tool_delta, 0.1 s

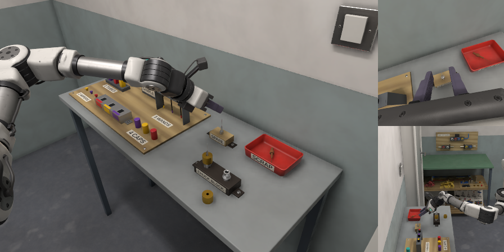R 51 427 711, 65 65 39, 55 -5 -83, 34. Base. Camera 566, -3 57 82, 100 5 0

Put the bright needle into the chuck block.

R475496526499501507500 B500500500
